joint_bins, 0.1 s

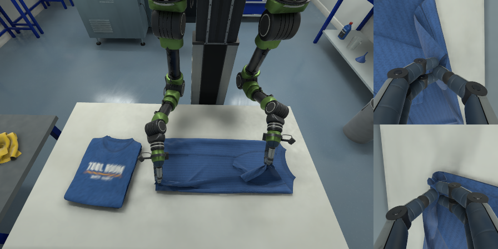R joints 11 -9 116 34 -38 137, 575 -260 863, 57 1 -82, -79 -26 -56, 0, tips 0 -5 146, 12 9 147, -12 9 147. L joints 9 -20 134 30 -46 140, 497 236 918, 57 0 -82, 77 -34 54, 0, tips 0 4 144, 12 -5 147, -12 -1 146. Torso joints 581. Base. Camera 844 -125 1677, -58 -2 -81, -3 100 0

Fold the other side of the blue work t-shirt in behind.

129 126 127 136 133 120 0 128 128 128 128 128 128 128 128 128 130 124 127 137 133 119 1 128 128 128 128 128 128 128 128 128 128 128 128 128
